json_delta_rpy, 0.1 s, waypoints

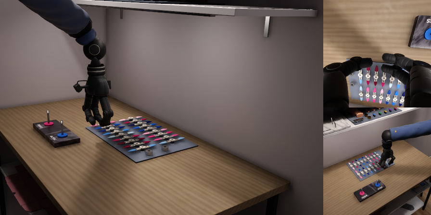R 737 -366 103, 0 -9 -100, 10 99 -9, 20, tips 0 -22 159, 15 21 160, -15 21 160. Base. Camera 80 -1385 534, 65 70 -29, 74 -67 3

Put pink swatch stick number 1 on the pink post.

{"arm": {"position": {"x": 63.5, "y": -10.9, "z": -35.2}, "rotation": {"roll": 0.6, "pitch": 0.3, "yaw": 0.6}, "thumb": {"thumb_x": 0.0, "thumb_y": -0.8, "thumb_z": -0.5}, "index": {"index_x": 0.0, "index_y": 0.3, "index_z": 0.2}, "middle": {"middle_x": 0.0, "middle_y": 0.3, "middle_z": 0.2}}, "base": {"forward": -0.1, "left": 0.0, "turn_left": 0.0}}
